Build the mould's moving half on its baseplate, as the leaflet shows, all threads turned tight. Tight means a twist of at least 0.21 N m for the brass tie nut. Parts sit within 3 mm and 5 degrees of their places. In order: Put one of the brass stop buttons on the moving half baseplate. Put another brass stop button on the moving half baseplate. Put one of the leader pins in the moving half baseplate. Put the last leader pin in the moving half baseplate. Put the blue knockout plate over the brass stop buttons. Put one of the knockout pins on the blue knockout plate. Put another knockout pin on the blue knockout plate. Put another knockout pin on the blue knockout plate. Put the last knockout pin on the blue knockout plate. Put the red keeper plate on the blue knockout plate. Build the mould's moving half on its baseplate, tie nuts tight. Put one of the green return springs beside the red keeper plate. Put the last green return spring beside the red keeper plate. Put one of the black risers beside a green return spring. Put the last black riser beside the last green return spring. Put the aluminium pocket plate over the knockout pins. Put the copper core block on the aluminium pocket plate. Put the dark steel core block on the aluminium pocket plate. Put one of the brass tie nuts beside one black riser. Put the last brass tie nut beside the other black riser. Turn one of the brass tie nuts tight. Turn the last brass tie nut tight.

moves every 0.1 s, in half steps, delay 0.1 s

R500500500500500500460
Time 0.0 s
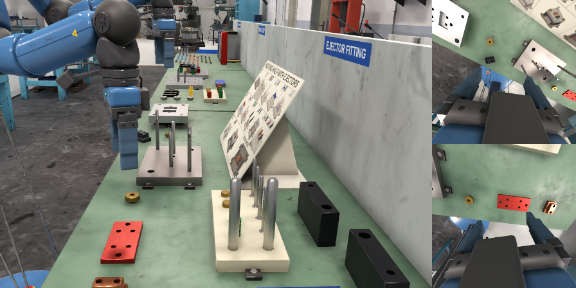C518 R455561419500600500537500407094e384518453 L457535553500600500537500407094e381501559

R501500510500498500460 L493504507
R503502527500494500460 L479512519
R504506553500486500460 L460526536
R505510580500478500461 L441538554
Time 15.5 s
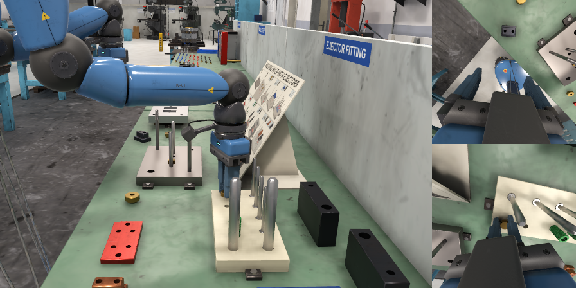C518 R503592449501600500541500409018e431518417 L418556550500600500560500420094e358519502

R497454506500504500500
R491432511500510500500
R480418529500528500500
R466416555501552501500
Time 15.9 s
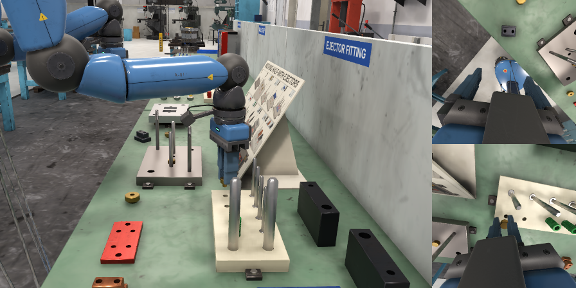C518 R502582451501600500538500408018e430518416 L418556550500600500560500420094e358519502

R457418574501568501500
R451424583501576501500
R448430585501580501500
R448436585501582501500
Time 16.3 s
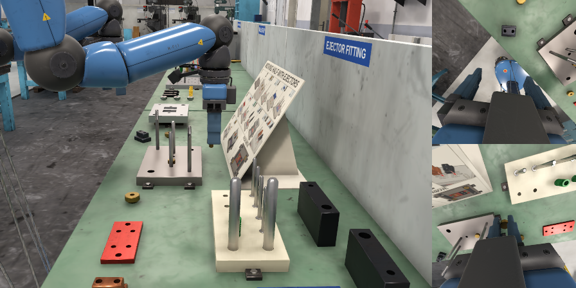C518 R494564465501600500492500400018e429518419 L418556550500600500560500420094e358519502

R448452585501582501500
R448472588501582501500
R448496585501582501500
R448514585501580501500
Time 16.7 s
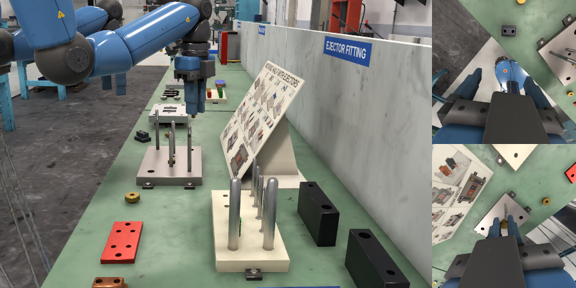C518 R482554484501600500436500423018e430517427 L418556550500600500560500420094e358519502

R448530585501580501500
R451540583500578500500
R458558567500564500500
R471584545503544500500
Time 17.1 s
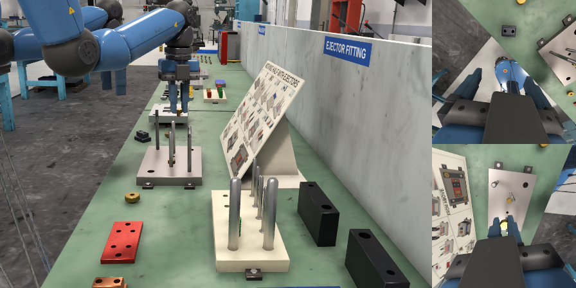C518 R471559502500600499404500473018e429515435 L418556550500600500560500420094e358519502

R485598525503526500500
R494596508
R500578500
R501554499
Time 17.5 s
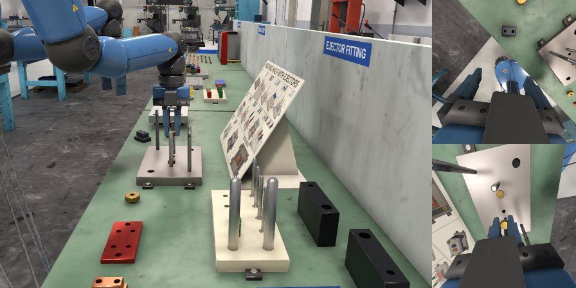C518 R467579509500600499400500495018e429514439 L418556550500600500560500420094e358519502

R501530499
R500512500
R500502500
hold
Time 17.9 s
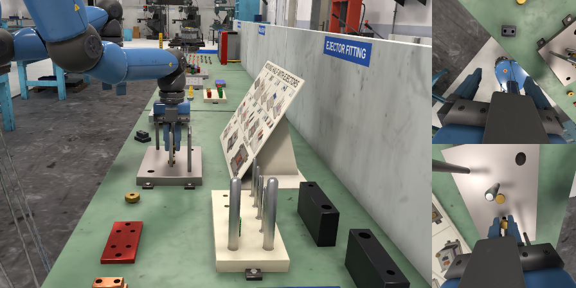C518 R467587509500600500400500495018e429513439 L418556550500600500560500420094e358519502

hold
hold
R501506499
R501512499
R501514499
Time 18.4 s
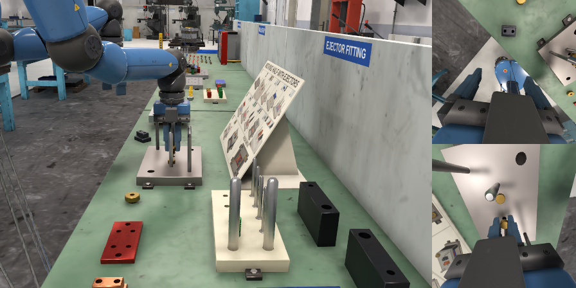C518 R467587509500600500400500495018e430513440 L418556550500600500560500420094e358519502

R500516500
R500516500
R499514499
hold
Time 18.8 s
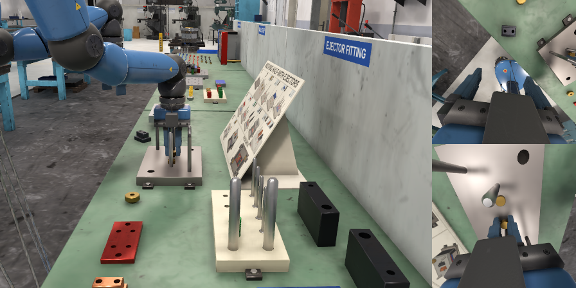C518 R467591509500600500400500495018e430513440 L418556550500600500560500420094e358519502

R499502499
hold
hold
R500502500500500500512
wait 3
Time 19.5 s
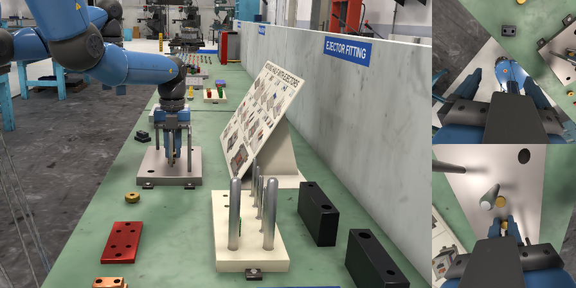C518 R467592509500600500400500495018e430513440 L418556550500600500560500420094e358519502

R500500500
hold
R500490497
R500474494
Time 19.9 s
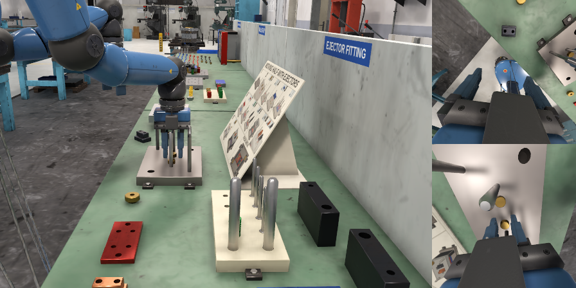C518 R467592509500600500400500495030e430513440 L418556550500600500560500420094e358519502

R505448487500496500500
R508422476500490500500
R513410461500486500500
R518406443500480500500
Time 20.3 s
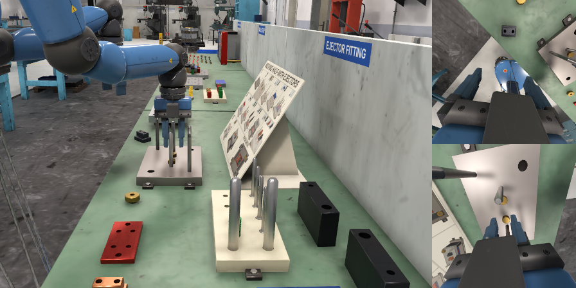C518 R468581506500600500400500491030e429515436 L418556550500600500560500420094e358519502

R525416423499472501500
R530432405497466500500
R535454393497462500500
R538474387499460501500
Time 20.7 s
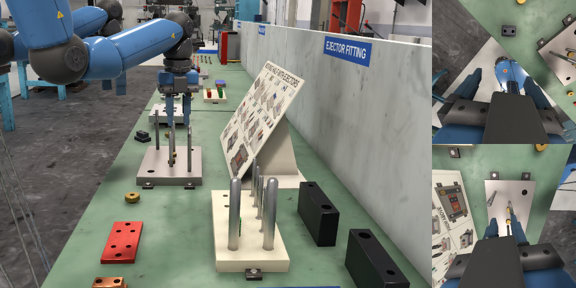C518 R473563490500600501404501472030e426518426 L418556550500600500560500420094e358519502

R538486384500458500500
R538492382499456499500
R538494382497456500500
R540494383497458500500
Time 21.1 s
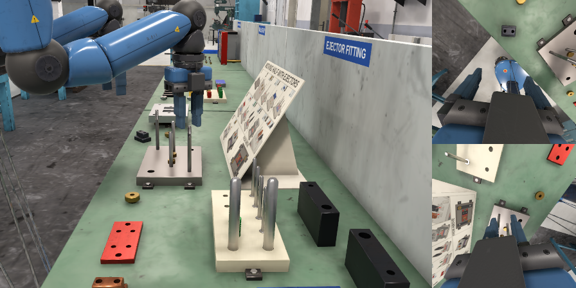C518 R481559465500600501417501444030e421520415 L418556550500600500560500420094e358519502

R540494383499458499500
R541494382499456499500
R541494382497456500500
R540494380497458500500
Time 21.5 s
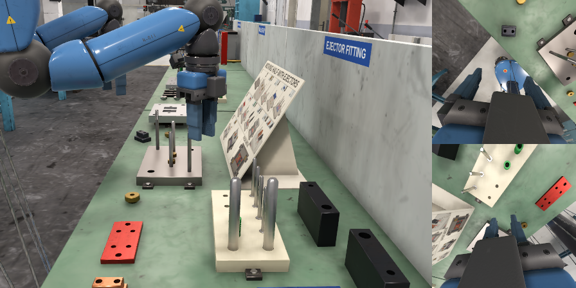C518 R490557440500600501439501421030e418520410 L418556550500600500560500420094e358519502

R538494382499458499500
R540494383499458499500
R536494391497460500500
R531494407497466500500
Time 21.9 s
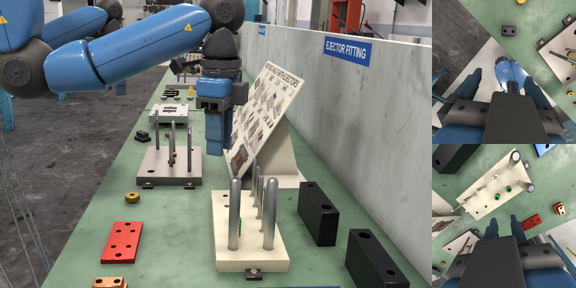C518 R498556414500600501467501406030e422520409 L418556550500600500560500420094e358519502

R525496429497474500500
R516498453497484500500
R508498474500490500500
R503498489500496500500
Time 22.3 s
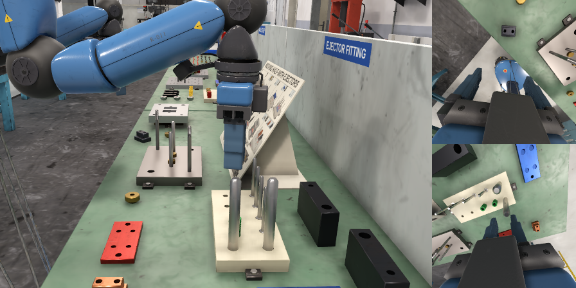C518 R504555398500600500486500401030e428519407 L418556550500600500560500420094e358519502

hold
hold
R501516501499500499504
R501536501
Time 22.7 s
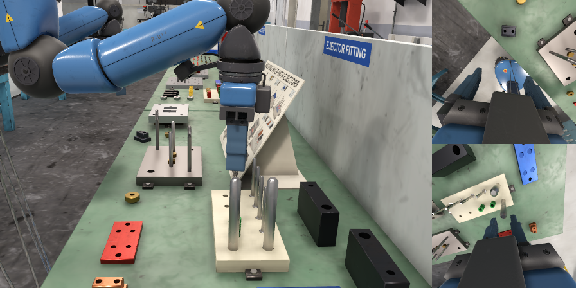C518 R504555397500600500488500401030e428519406 L418556550500600500560500420094e358519502

R499558501
R500572500
R500572500
R500562500
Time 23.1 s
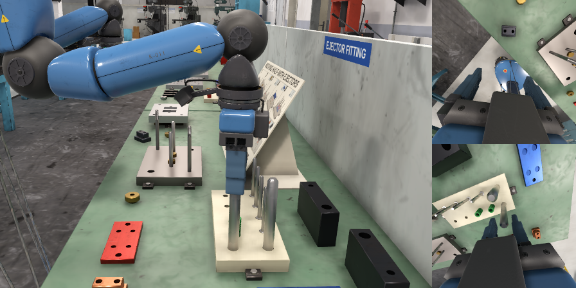C518 R504567397500600500488500401034e426519407 L418556550500600500560500420094e358519502

R500544500
R500526500
R499512501
hold
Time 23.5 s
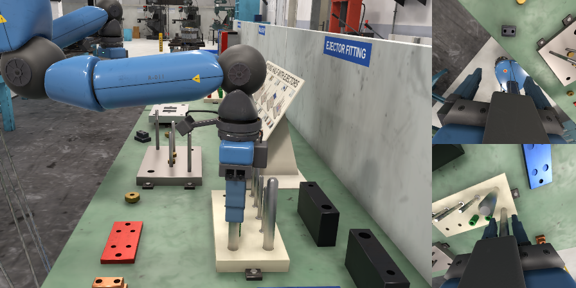C518 R504577397500600500488500401034e425520407 L418556550500600500560500420094e358519502

hold
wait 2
R501500499500500500466
hold
hold
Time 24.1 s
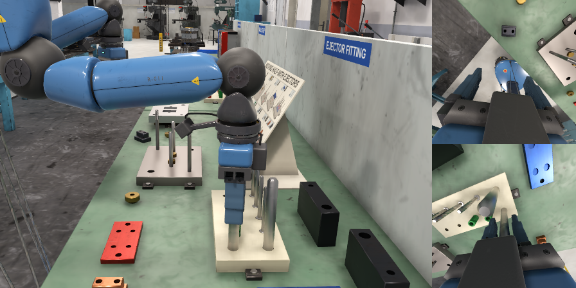C518 R504577397500600500488500401034e425520407 L418556550500600500560500420094e358519502

hold
hold
hold
hold
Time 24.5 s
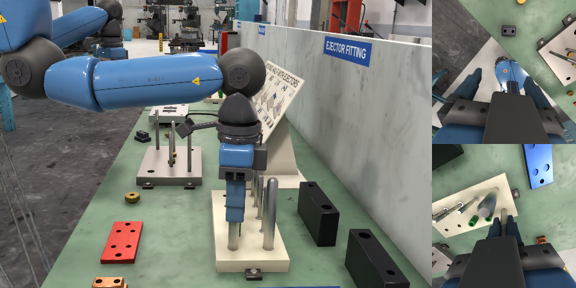C518 R504577397500600500488500401017e425520407 L418556550500600500560500420094e358519502

hold
R499496501
R500482500
R500466500
R499452501
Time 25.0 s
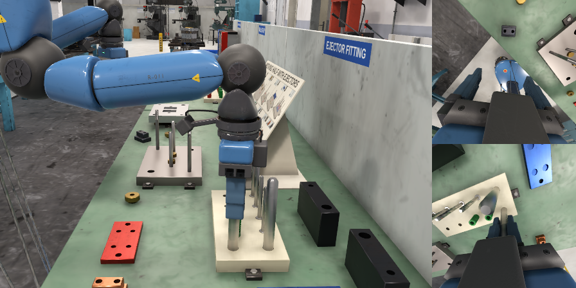C518 R504575397500600500488500401017e425520407 L418556550500600500560500420094e358520502

R495440507500498500500
R486430523500492500500
R475430544500486500500
R460452572499476501500
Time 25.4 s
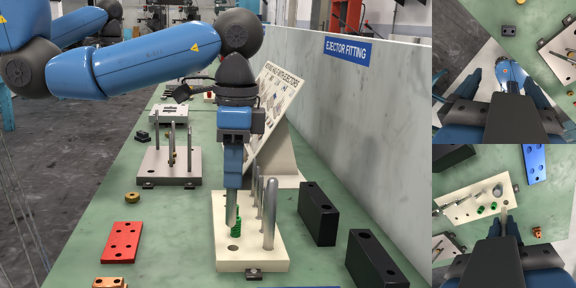C518 R502562401501600500492500400017e424520407 L418556550500600500560500420094e358519502

R447478594499470501500
R438498605501468501500
R438506607503466500500
R438510607501464501500
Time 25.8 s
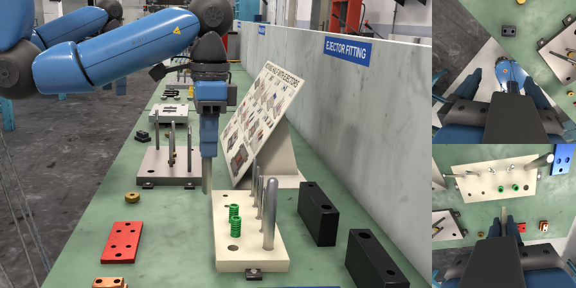C518 R491558421500600499514499401017e416520409 L418556550500600500560500420094e358519502

R438510607501464501500
R438512607503466500500
R438512607503466500500
R438510607501466501500
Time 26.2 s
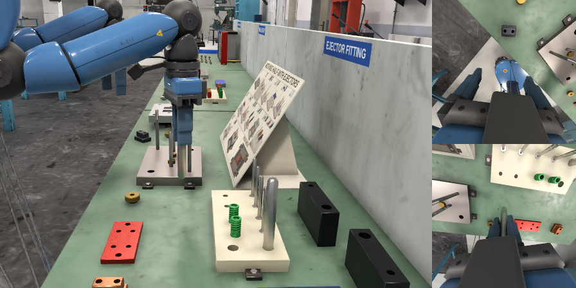C518 R477560445500600499540499408017e410520407 L418556550500600500560500420094e358519502

R439510609500466500500
R439510609500466500500
R441512605501466501500
R452522590501472501500
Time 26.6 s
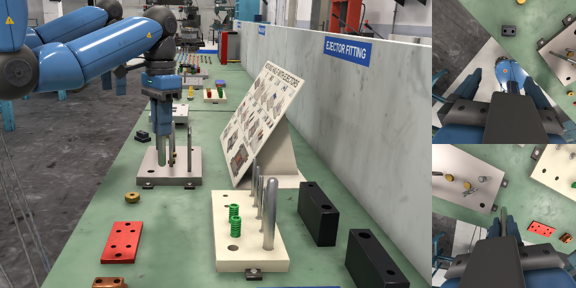C518 R464563468501600499562499422017e413520408 L418556550500600500560500420094e358519502

R463532569501478501500
R474530545501486501500
R486524526503492500500
R495514510
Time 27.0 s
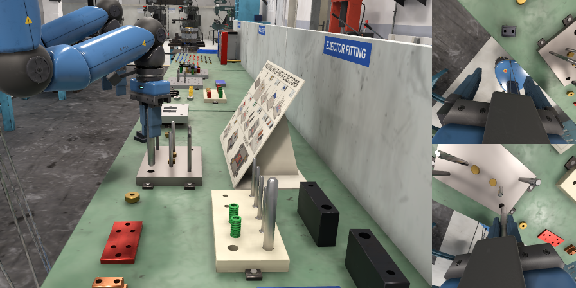C518 R457569481500600499573499432017e416520413 L418556550500600500560500420094e358519502

hold
R500498500500500500500
hold
hold
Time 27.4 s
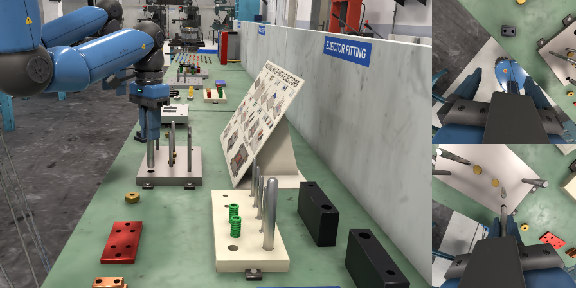C518 R456570482500600500574500432017e416520414 L418556550500600500560500420094e358519502

R499506501
R497516500
R499522499
R499524499
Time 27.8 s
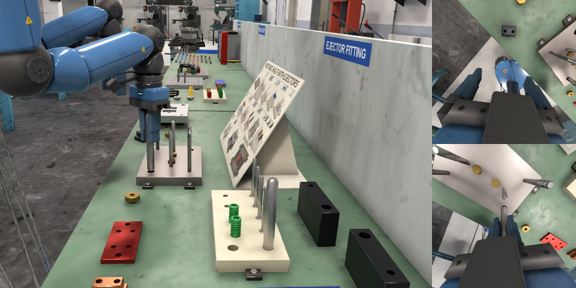C518 R456573482500600500574500432017e416520414 L418556550500600500560500420094e358519502

R500520500
R500516500
hold
hold
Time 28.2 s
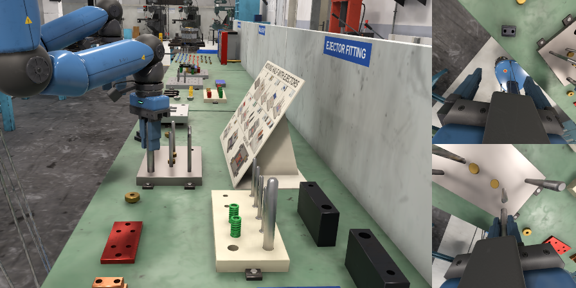C518 R456577482500600500574500432017e416520413 L418556550500600500560500420094e358519502

hold
R499500499500500500516
hold
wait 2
R500500500
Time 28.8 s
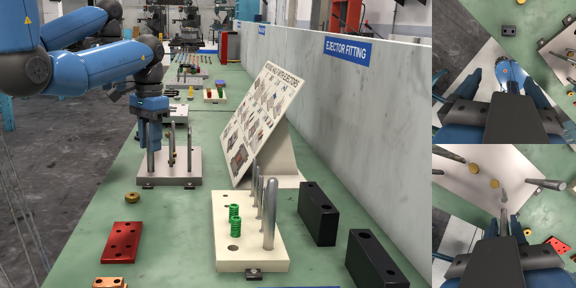C518 R456578482500600500574500432033e416520413 L418556550500600500560500420094e358519502

hold
R500490500
R500470500
R499442499
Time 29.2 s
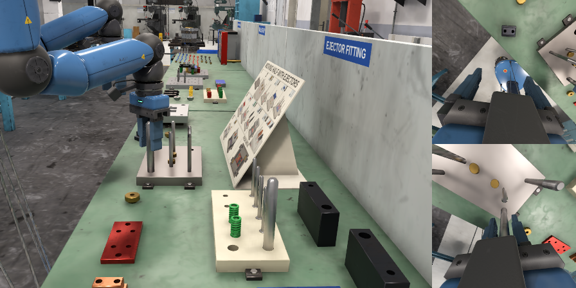C518 R456576482500600500574500432033e416520413 L418556550500600500560500420094e358519502

R499414499
R490410482
R475426458500502500500
R468454426499504501500
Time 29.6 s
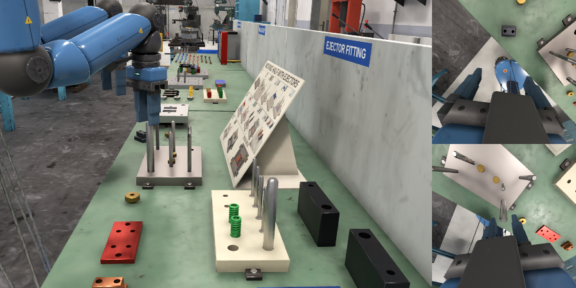C518 R455559479500600500573500432033e416520413 L418556550500600500560500420094e358519502

R470480395499506501500
R488496376500506500500
R515500373500506500500
R541500379499506501500
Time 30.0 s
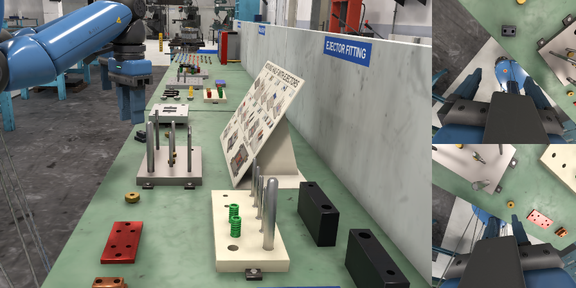C518 R451554456500600500571500429033e405520398 L418556550500600500560500420094e358519502

R566502389497506500500
R583502398
R594500407499504499500
R601500411499504499500
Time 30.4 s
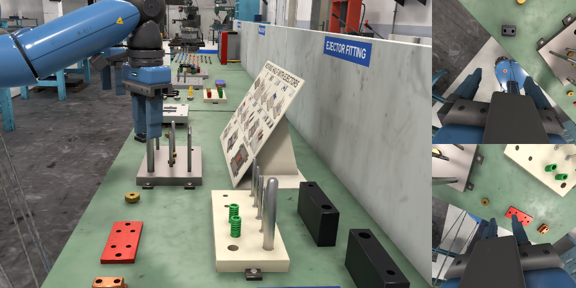C518 R465554433499600501568501427033e396518399 L418556550500600500560500420094e358519502

R607502416499504499500
R610500419497504500500
R613496425
R614492429499502499500
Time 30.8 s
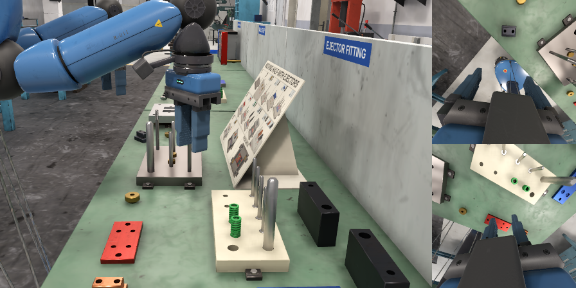C518 R488554415499600501566501425033e410520408 L418556550500600500560500420094e358519502

R617486432499504499500
R608490440
R593504451497502497500
R567536464
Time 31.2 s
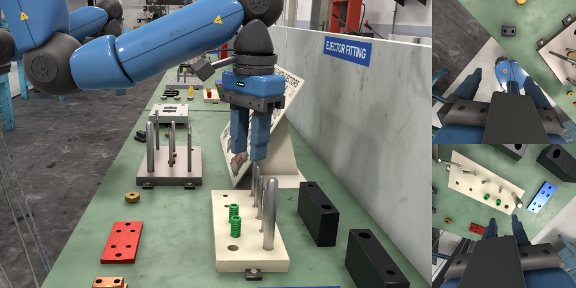C518 R511553402499600500564501423033e433518407 L418556550500600500560500420094e358519502

R536574481
R515590492
R506584497
R503568500
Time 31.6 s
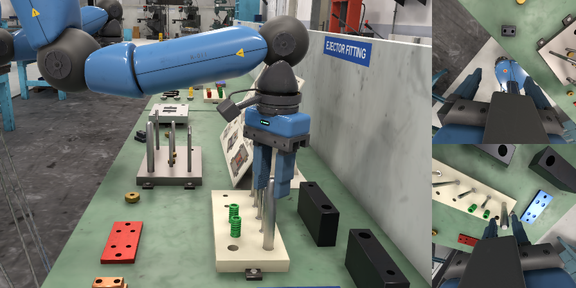C518 R519568398500600500564500423033e440516406 L418556550500600500560500420094e358519502

R500546500
R500524500500500500500
R500510500
hold
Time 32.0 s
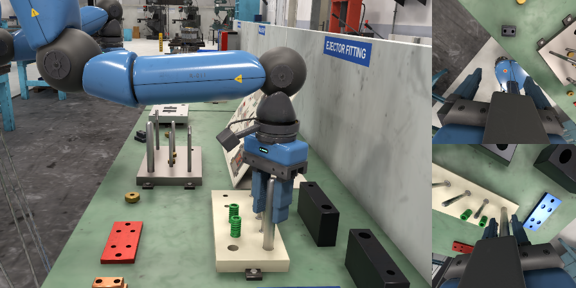C518 R519577398500600500564500423033e439516406 L418556550500600500560500420094e358519502

hold
hold
R499498501500500500466
hold
R500500500
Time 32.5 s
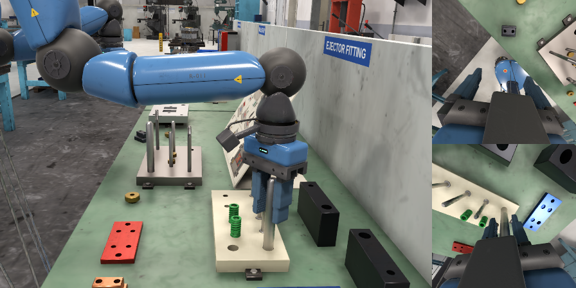C518 R519577398500600500564500423031e439516406 L418556550500600500560500420094e358519502

hold
hold
hold
R500492500
R500476500
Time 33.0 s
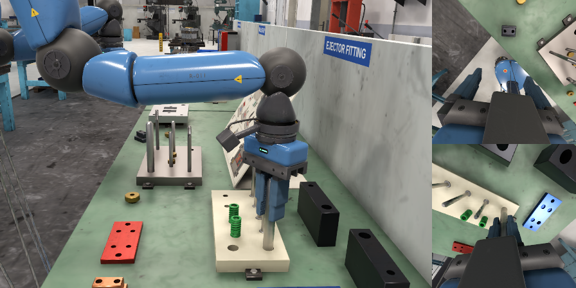C518 R519577398500600500564500423017e439516406 L418556550500600500560500420094e358519502

R503456500
R503440503
R506422513500498500500
R516404529500494500500
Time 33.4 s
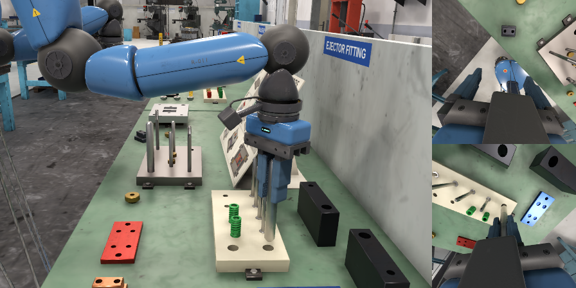C518 R519567399500600500564500423017e440516406 L418556550500600500560500420094e358519502

R521404553500490500500
R521422583500486500500
R515448608500484500500
R500474622500484500500
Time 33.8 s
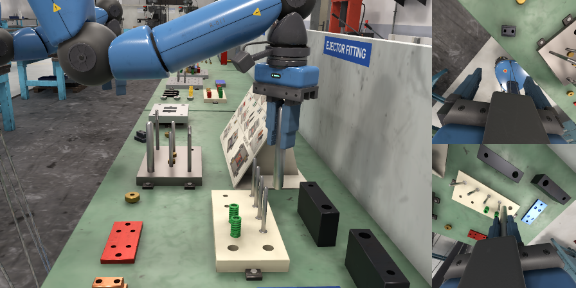C518 R524549413500600499570499429017e446514409 L418556550500600500560500420094e358519502

R484490625503486500500
R471496623503488500500
R464498621500488500500
R459498621500488500500
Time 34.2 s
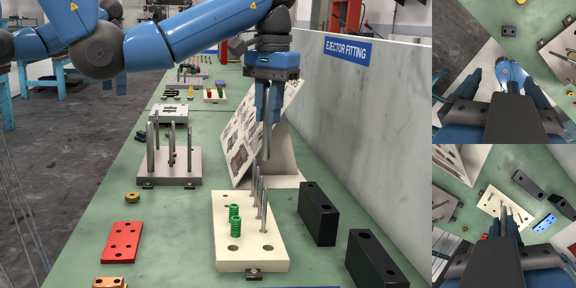C518 R520547440500600500577500436017e447513417 L418556550500600500560500420094e358519502

R454500620503490500500
R450504618503492500500
R449510616500492500500
R446518613500492500500
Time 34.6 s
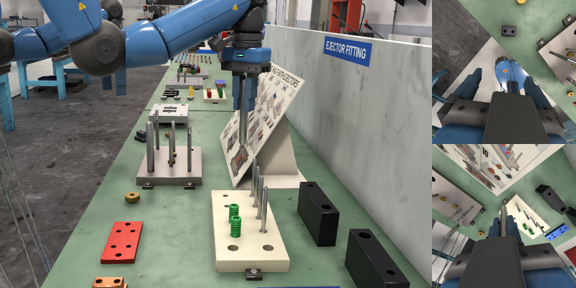C518 R510548466500600500582500442017e444513426 L418556550500600500560500420094e358519502

R445526612503492500500
R444530611503492500500
R442530609500494500500
R441530608500494500500
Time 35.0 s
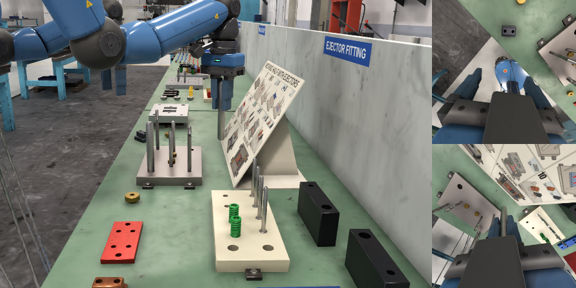C518 R498554491500600500585500448017e442511435 L418556550500600500560500420094e358519502

R441530608503494500500
R439532609503494500500
R446536598500494500500
R454542580500496500500
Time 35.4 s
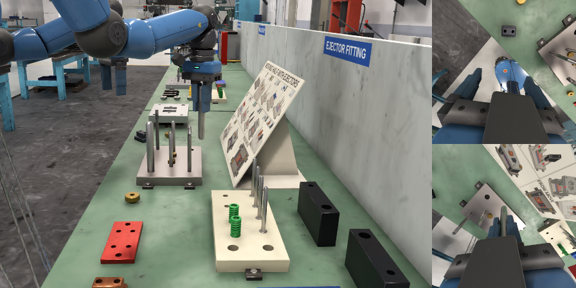C518 R485561514500600500587500452017e440507447 L418556550500600500560500420094e358519502

R466542555503498500500
R480534532503498500500
R492520515
R498508504
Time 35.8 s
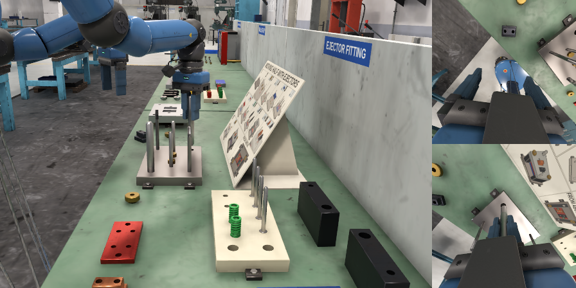C518 R478570525500600500588500453017e439503455 L418556550500600500560500420094e358519502

hold
hold
hold
R501506499499500501500
R501516499
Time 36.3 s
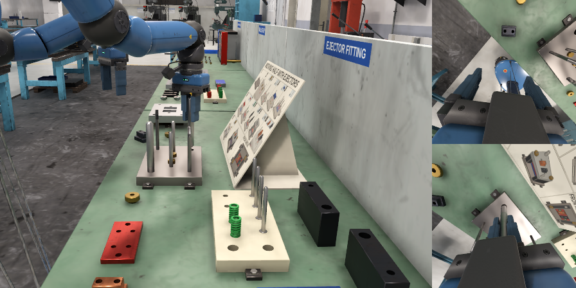C518 R478570525500600500588500453017e439502456 L418556550500600500560500420094e358519502

R501522499499500501500
R500522500
R500520500
R500516500
